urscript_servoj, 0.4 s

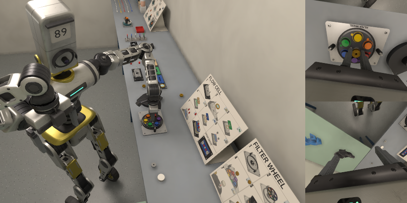R joints 159 47 -119 99 -43 109 -132, 327 -236 1313, 0 0 -100, 0 100 0, 110. L joints 62 79 -83 126 73 -76 87, 317 314 900, 0 0 -100, -62 79 0, 23. Torso joints 463. Base. Camera 769 -427 1833, -38 62 -68, 84 55 3
servoj([2.7743, 0.8125, -2.0770, 1.7205, -0.7434, 1.8939, -2.3063]) # right
rq_move(0) # right
servoj([1.0746, 1.3746, -1.4494, 2.1950, 1.2749, -1.3336, 1.5164]) # left
rq_move(201) # left
set_torso([0.463])
set_base([0.000, 0.000, 0.0000])

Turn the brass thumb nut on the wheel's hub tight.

servoj([1.0668, 1.3741, -1.4411, 2.1952, 1.2736, -1.3354, 0.6832]) # left
rq_move(254) # left
